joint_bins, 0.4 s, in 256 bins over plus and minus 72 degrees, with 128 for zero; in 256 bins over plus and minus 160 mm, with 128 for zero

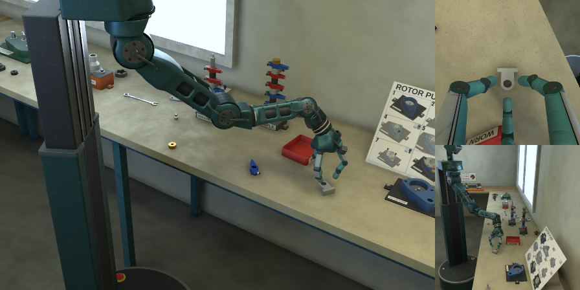R joints -19 42 51 -28 -55 -153, 661 124 58, 8 -17 -98, -99 6 -9, 46, tips 0 -31 152, 27 16 152, -27 16 153. Torso joints 693. Base. Camera 373 -1283 1037, -4 85 -53, 100 6 2

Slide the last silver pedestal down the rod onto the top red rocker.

128 129 119 125 135 133 80 128 128 128 128 128 128 128 128 128 128 128 128 128
